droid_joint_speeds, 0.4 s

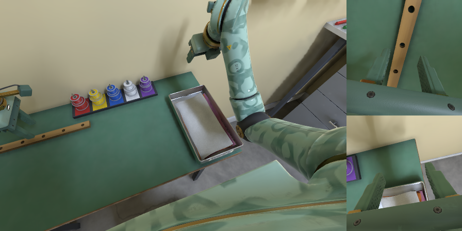R joints 41 13 -4 112 134 148 129, 562 -276 170, 50 -1 -87, -1 -100 0, 65. L joints 56 44 -42 87 106 -129 -16, 529 335 77, 0 -1 -100, -100 -1 0, 45. Torso joints 302. Base. Head -20 57. Camera 146 -24 524, 51 -19 -84, -35 -94 0

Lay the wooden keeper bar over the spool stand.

[0.00, 0.00, 0.00, 0.00, 0.00, 0.00, 0.00, 0.41, -0.07, -0.05, 0.03, -0.08, -0.15, 0.10, -0.16, 0.59, 0.000, 0.000, 0.000, 0.000, 0.00, 0.00]
